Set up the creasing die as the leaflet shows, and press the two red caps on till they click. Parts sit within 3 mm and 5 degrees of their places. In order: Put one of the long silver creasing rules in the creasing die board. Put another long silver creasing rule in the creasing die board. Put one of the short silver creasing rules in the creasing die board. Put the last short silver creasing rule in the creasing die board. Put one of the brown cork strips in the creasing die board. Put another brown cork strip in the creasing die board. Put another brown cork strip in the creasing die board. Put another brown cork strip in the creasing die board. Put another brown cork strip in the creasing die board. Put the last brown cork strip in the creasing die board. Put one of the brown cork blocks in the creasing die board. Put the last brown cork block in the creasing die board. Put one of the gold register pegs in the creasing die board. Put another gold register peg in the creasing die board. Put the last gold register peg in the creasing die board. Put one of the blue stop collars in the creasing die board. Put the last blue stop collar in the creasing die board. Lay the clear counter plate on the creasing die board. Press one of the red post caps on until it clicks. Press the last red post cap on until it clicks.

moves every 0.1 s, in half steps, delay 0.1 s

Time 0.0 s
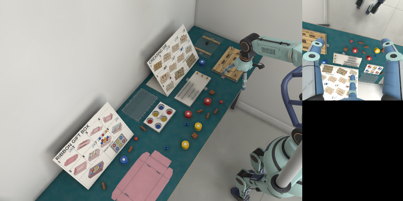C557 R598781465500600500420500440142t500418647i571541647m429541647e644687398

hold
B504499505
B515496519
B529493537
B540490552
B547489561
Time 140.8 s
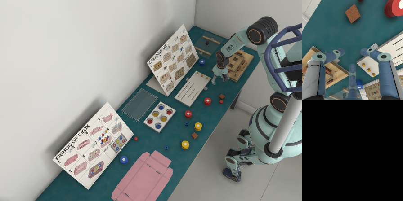C557 R582844501500600500404500528048t500468647i527516647m473516647e606704467

R444500390498484499500
R443500389497482501500
R445502388497482501500
R446500391497484501500
R444500390497484501500
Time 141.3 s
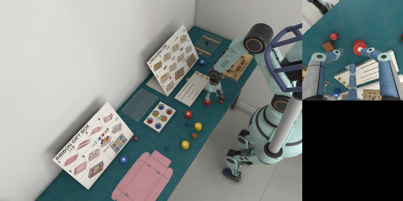C557 R567844471501600501401501513048t500468647i527516647m473516647e598702452

R443500389499484502500
R443502389499484502500
R444502390497484501500
R444500390498484499500
R443500389497484501500
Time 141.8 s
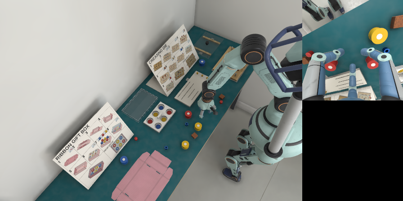C557 R552844441500600501400500497048t500468647i527516647m473516647e590704436

R445502393497484501500
R450506404497486501500
R457510417497488501500
R470512444499492502500
R484514469500496500500
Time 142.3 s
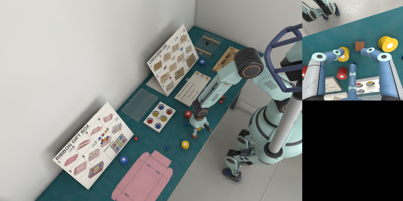C557 R539846416500600500401500484048t500468647i527516647m473516647e583709424

R493510487
hold
hold
hold
R499502502
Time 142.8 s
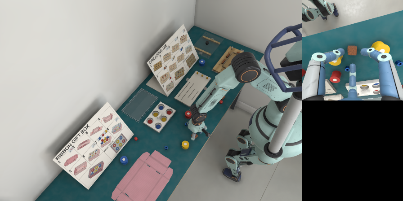C557 R538847413501600500401501483048t500468647i527516647m473516647e582710423

R498508504
R500520504
R499534506
R500540504
R499538502t500506500i495497500m506497500
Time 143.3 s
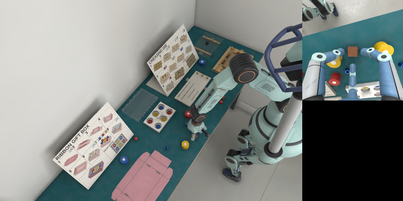C557 R538853414501600500401501483048t500468647i527516647m473516647e578715423

R500524500t500512500i490494500m511494500
R500512500499502502500t500512500i490494500
Rt500503499i495497498m505497498
R500500500500500500500t500504497i493495496m506496496
Rt500507496i489492494m508495495
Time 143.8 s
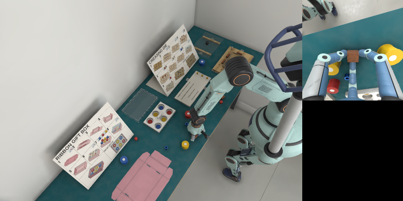C557 R538857414500600500401500484031t500476647i521513647m482511646e576717423

hold
Ri491493495m506497497
Rt500505498i495495497m503500499
hold
R500498500
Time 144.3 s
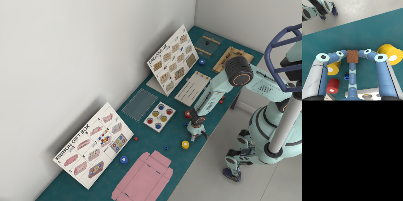C557 R538857414500600500401500484029t500476646i521513646m483510645e576717423

R500494500
R501478503
R504460509500502500500
R517444527500508500500
R531438550500514500500i494493497m502499499
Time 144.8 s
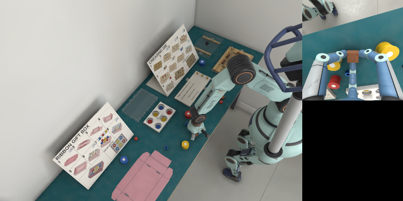C557 R539851416500600500401500485029t500476646i521513646m483510645e582711425

R544452577500522500500
R554472596500526500500t500506498i493492497m504498499
R560488606501528498500t500507497i491492496m505497498
R564496607501530498500
R562500606501532498500
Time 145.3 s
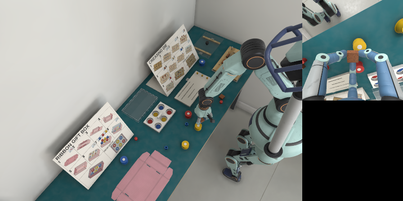C557 R552842439500600500400500508029t500476646i521512646m483510645e594702438

R561500608501530498500
R563500609501530498500
R565500610501530498500
R563500609503530499500
R561502608503532499500
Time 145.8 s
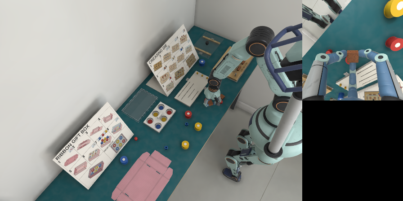C557 R569842468500600499406500535029t500476646i521512646m483510645e603700453

R565502610503532499500
R565500610501530498500
R564500612501530498500
R562500611503530499500i491491495
R563502609503530499500
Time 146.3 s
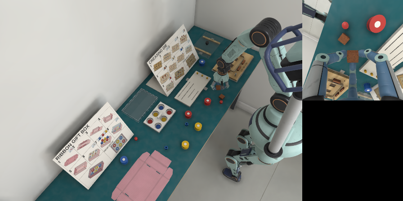C557 R586842498500600499421500561029t500476646i521512646m483510645e612702467

R563502609501530498500
R563500609501530498500
R562500611503532499500
R563502609503532499500t500508497m503498499
R562506606501530498500
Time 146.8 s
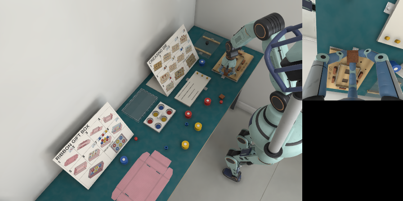C557 R603842527499600500442500581029t500476646i521512646m483510645e620708482

R555514598501526498500
R547524583501522498500
R533532558503516499500
R519534532503510499500
R507522513
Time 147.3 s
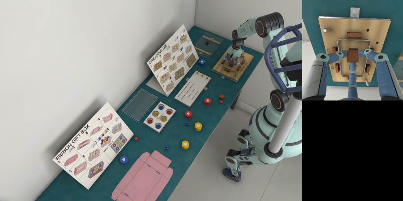C557 R616847548500600499459501591029t500476646i521512646m483510645e626718494

R501510503
hold
hold
hold
R500502500
R498504499500502500500
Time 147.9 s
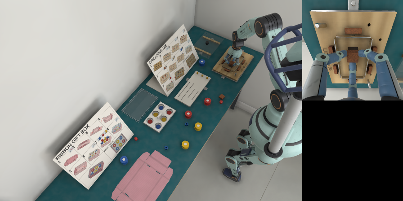C557 R616849549500600500460500592029t500476646i521512646m483510645e625719495

R498508499
R498508499500502500500
R498508499
R500510500
R500512500
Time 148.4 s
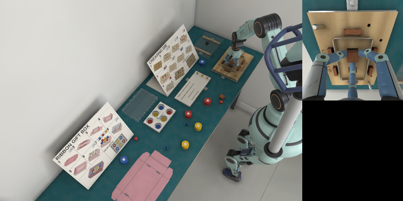C557 R616851549500600500461500592029t500476646i521512646m483510645e625721496

R500512500
R500510500
R500510500
R500508500
hold
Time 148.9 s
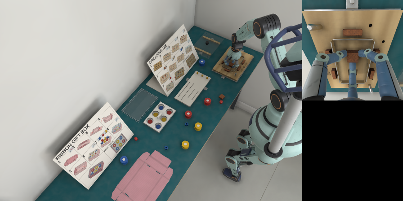C557 R616854549500600500461500592029t500476646i521512645m483510645e625722497

hold
R500502500t500504499i496495498m501499500
R500500500t500499500i499500500m501500500
Rt500498500i502501500m498501500
Rt500497500i503501500m497502500
hold
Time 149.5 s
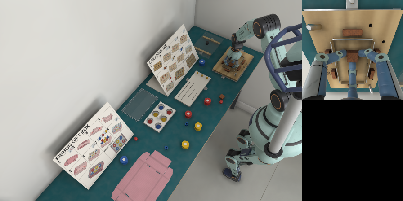C557 R616854549500600500461500592033t500474646i522513646m481511645e625722497

hold
Rt500499500
Rt500499500i501501500
R500498500
R500494500
R500480500m497502500
